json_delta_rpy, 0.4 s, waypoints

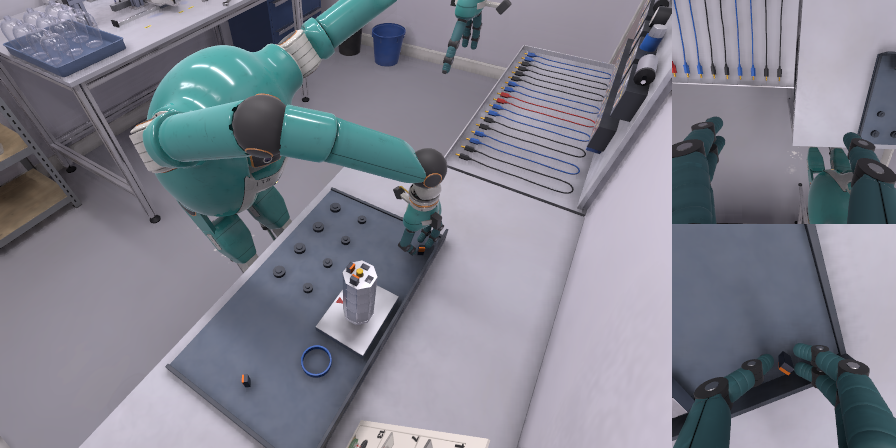R 599 -25 38, 6 7 -100, 32 95 8, 21, tips 0 -20 146, 12 18 147, -12 19 147. L 485 348 301, 0 0 -100, 0 -100 0, 126, tips 0 75 145, 12 -74 147, -12 -74 147. Base. Camera 748 -564 728, -38 54 -76, 83 55 -2

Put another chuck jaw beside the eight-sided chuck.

{"right": {"position": {"x": 0.0, "y": 0.1, "z": 0.0}, "grip": 0.05, "thumb": {"thumb_x": 0.0, "thumb_y": 8.3, "thumb_z": 0.0}, "index": {"index_x": 0.0, "index_y": -9.2, "index_z": 0.1}, "middle": {"middle_x": 0.0, "middle_y": -7.4, "middle_z": 0.1}}, "left": {"position": {"x": 0.1, "y": 0.0, "z": -0.1}}, "base": {"forward": -0.1, "left": -0.1, "turn_left": 0.0}}
